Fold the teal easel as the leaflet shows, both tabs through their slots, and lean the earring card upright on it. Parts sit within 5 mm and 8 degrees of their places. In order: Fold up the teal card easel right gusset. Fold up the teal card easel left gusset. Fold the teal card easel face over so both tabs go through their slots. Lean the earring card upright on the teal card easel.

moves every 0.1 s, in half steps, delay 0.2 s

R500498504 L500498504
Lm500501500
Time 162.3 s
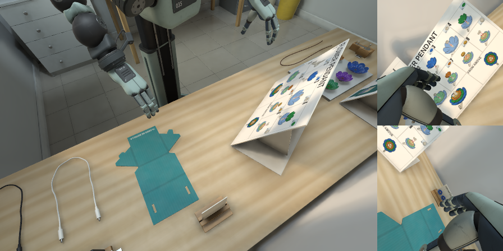C556 R469594335501600500575500434081t513490603i518589604m503590605r489590602e465497387 L556585395500600500425500566081t513510603i518411604m503411605r489410602e554504469

Li498500500m500516499r500509501
Li496500500m500537488r500536496
Li496500500m501546468r502553473
Li497500500m502534464r502543457
Lm501515474r502519463
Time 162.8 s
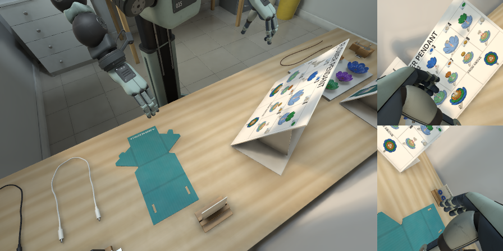C556 R469594335501600501575500434081t513490603i518589604m503590605r489590602e465497387 L556585395500600500425500566073t513510603i515411604m503439598r489436601e554504469

hold
Lm500501494r500501494
Lm500500496r500499496
Rm500499500
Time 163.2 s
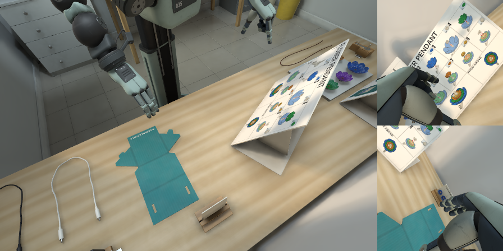C556 R469594335501600501575500434081t513490603i518589604m503590605r489590602e465497387 L556585395500600500425500566061t513511603i513411604m505463566r491467559e554504469

Ri498500500m500484499r500491501
Ri496500500m500463488r500464495
Ri496500500m501454468r502447472
Ri497500500m502466463r502458456
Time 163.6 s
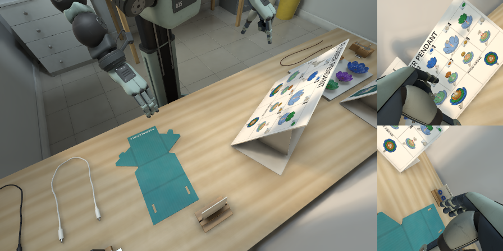C556 R469594335501600501575500434081t513490603i517589604m503579605r489583603e465497387 L556585395500600500425500566061t513511603i513411604m505463563r491466556e554504469

Rr502482465
Rr501497483
Rm500499494r500499494
Rm500500496r500500495
